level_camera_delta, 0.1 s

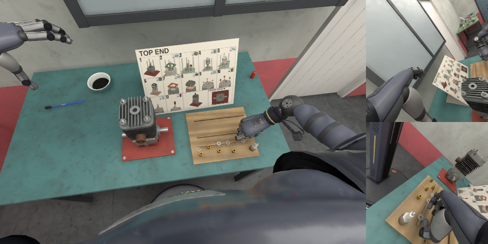R 266 695 274, -4 100 -1, -97 -4 -26, 15, tips 17 26 106, 17 68 108, 6 43 74, -10 40 66, -21 39 59. L -317 309 315, 29 91 30, -63 42 -65, 96, tips 15 23 117, 21 -116 117, 4 -117 119, -12 -118 115, -28 -114 94. Base. Head -16 63. Camera 733, 0 89 45, 100 0 0

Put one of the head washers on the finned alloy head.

R501513500501500500500t500500500i500500500m500500500l500500500 L500500500t501500500m500500500l499500500 B500500500 E500500
